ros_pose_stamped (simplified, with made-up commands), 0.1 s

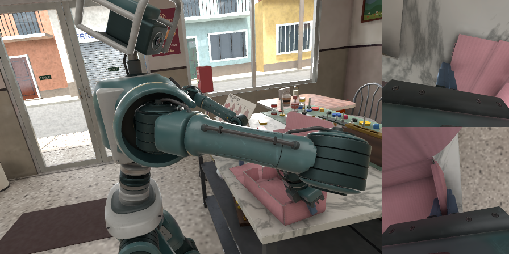R 484 -188 29, 40 2 -91, 3 -100 0, 9. L 446 208 16, 0 0 -100, 3 -100 0, 0. Base. Camera 14 -673 530, 22 93 -30, 96 -26 -11
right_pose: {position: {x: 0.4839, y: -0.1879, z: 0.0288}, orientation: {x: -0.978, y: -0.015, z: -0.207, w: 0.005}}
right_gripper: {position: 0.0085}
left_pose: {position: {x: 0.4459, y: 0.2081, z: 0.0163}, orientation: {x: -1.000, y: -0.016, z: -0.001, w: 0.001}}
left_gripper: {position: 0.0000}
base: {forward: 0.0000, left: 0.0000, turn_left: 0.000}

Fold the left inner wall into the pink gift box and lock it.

right_pose: {position: {x: 0.4841, y: -0.1867, z: 0.0279}, orientation: {x: -0.978, y: -0.015, z: -0.210, w: 0.009}}
right_gripper: {position: 0.0001}
left_pose: {position: {x: 0.4461, y: 0.2035, z: 0.0302}, orientation: {x: -0.999, y: -0.016, z: -0.002, w: -0.043}}
left_gripper: {position: 0.0001}
base: {forward: 0.0000, left: 0.0002, turn_left: 0.000}
